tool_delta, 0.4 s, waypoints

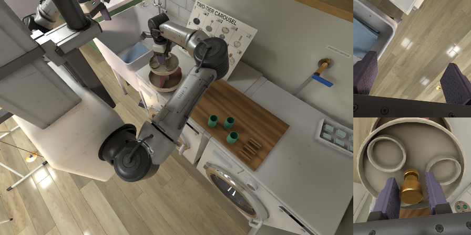R -80 579 659, 0 100 0, 28 -1 96, 39. L -369 451 750, 20 98 -7, -35 0 -94, 94. Base. Camera 770, -2 88 47, 100 2 0

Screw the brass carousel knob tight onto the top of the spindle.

R500499500500500392500 L500500500 B500500500
